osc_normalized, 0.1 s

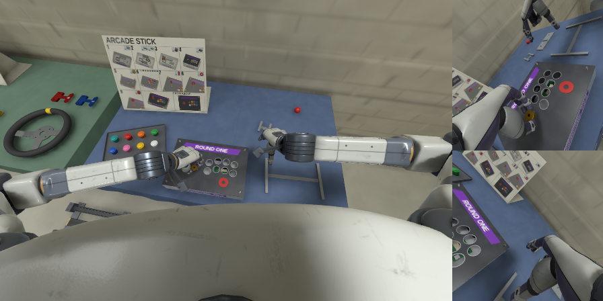R 413 -174 163, 0 0 -100, 99 14 0, 95, tips 15 -9 124, 23 101 126, 6 102 126, -10 40 66, -21 39 60. L 364 109 129, 0 0 -100, -75 67 0, 18, tips 15 -31 124, 23 -63 125, 6 -64 125, -10 -42 56, -22 -42 51. Base. Head -3 62. Camera 114 -3 729, 47 -2 -88, -5 -100 0

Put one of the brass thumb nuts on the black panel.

[0.000, 0.000, 0.000, 0.000, 0.000, 0.000, -0.98, 0.000, 0.000, 0.000, 0.000, 0.000, 0.000, 0.000, 0.000, 0.000, 0.000, 0.000, 0.000, 0.000, 0.000, 0.000, -0.064, -0.123, 0.008, 0.000, 0.000, 0.000, 0.94, 0.000, 0.000, 0.000, 0.000, 0.000, 0.000, 0.000, 0.000, 0.000, 0.000, 0.000, 0.000, 0.000, 0.000, 0.000, 0.000, 0.000, 0.000, 0.000, 0.000]
